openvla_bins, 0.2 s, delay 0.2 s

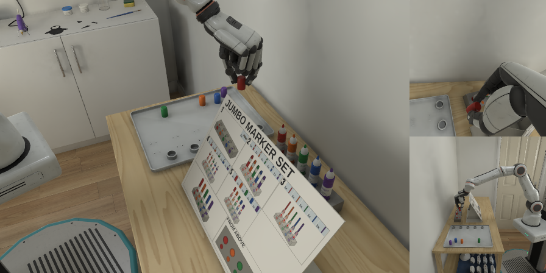R 104 -164 943, 7 78 63, 93 18 -32, 7, tips 22 46 176, 22 86 178, 10 64 90, -15 61 80, -31 59 72. Base. Camera 715, -6 -77 -64

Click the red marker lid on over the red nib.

154 151 114 128 135 133 0 128 128 128 128 128 128 128 128 128 128 128 128 128 128 128 128 128 128
